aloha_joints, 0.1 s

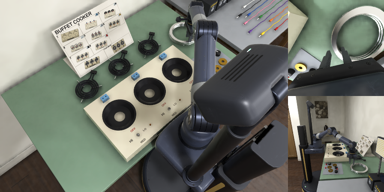R joints 45 75 32 0 73 -104, 521 -466 57, 0 1 -100, 86 -52 -1, 34. Torso joints 530. Base. Camera -62 429 1118, 37 -33 -87, -66 -75 0
[0.791, 1.308, 0.561, 0.003, 1.279, -1.820, 0.31, 0.530, 0.000, 0.000, 0.000]

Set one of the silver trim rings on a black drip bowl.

[0.789, 1.321, 0.576, 0.003, 1.252, -1.818, 0.31, 0.530, 0.000, 0.000, 0.000]
